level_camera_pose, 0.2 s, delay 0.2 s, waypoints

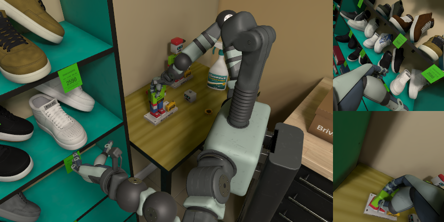R -48 771 995, -23 97 -11, -43 0 90, 19, tips 12 23 104, 19 54 106, 5 55 105, -8 36 47. L -191 550 464, -16 12 98, 94 -30 19, 81, tips 13 10 103, 18 -89 104, 3 -89 105, -11 -90 102. Base. Camera 986, 1 66 75, 100 -1 0
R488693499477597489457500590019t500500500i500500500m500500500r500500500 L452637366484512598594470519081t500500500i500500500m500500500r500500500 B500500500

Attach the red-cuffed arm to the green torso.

R483690506481597482433501574004t502516495i500492498m500494498r500499501
